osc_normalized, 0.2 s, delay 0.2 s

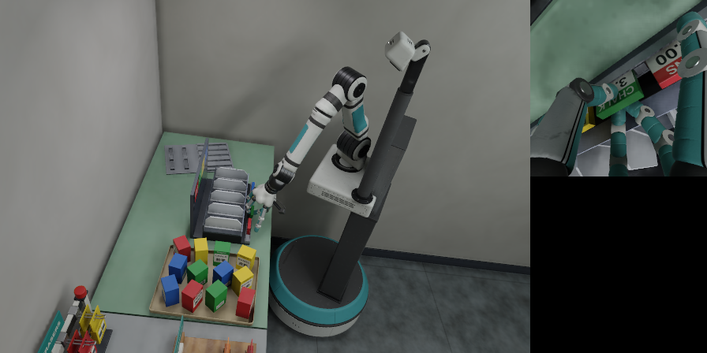R 333 385 56, 37 16 -92, 84 36 40, 11, tips 0 -15 146, 91 -30 145, 8 10 146, -8 10 146, -89 -29 145. Base. Camera -79 1442 1228, 26 -71 -65, -89 -44 13

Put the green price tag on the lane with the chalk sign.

[0.003, 0.000, 0.000, 0.000, 0.000, 0.000, 0.81, 0.000, -0.006, 0.002, 0.000, 0.000, 0.000, 0.000, 0.000, 0.000, -0.004, 0.010, 0.001, 0.000, 0.000, 0.000, 0.000, 0.000, 0.000]
